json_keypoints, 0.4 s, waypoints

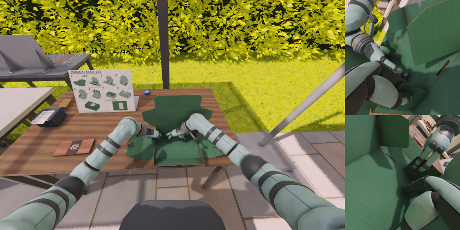R 481 -20 12, 1 3 -100, 7 100 3, 81, tips 13 -11 102, 18 89 104, 3 90 105. L 472 95 42, 25 -5 -97, -7 100 -7, 0, tips 13 -33 104, 19 -42 105, 5 -43 105. Base. Head 0 42. Camera 111 0 621, 69 0 -72, 0 -100 0
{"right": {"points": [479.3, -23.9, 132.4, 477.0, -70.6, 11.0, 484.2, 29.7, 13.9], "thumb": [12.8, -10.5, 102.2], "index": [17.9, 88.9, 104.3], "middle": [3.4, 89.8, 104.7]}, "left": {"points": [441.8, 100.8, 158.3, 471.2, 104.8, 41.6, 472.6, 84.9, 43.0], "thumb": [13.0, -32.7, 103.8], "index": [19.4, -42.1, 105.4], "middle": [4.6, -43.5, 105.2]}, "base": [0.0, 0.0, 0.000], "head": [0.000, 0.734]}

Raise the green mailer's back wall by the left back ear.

{"right": {"points": [475.8, -26.6, 143.2, 470.9, -73.2, 22.3, 481.0, 24.7, 24.2], "thumb": [13.2, -5.4, 103.2], "index": [17.8, 88.9, 104.3], "middle": [3.7, 82.9, 107.2]}, "left": {"points": [444.9, 101.5, 151.7, 473.3, 106.1, 34.7, 474.8, 85.9, 36.1], "thumb": [23.0, -60.2, 88.8], "index": [16.4, -26.1, 96.4], "middle": [4.1, -33.5, 99.7]}, "base": [0.0, -0.1, 0.000], "head": [-0.002, 0.733]}
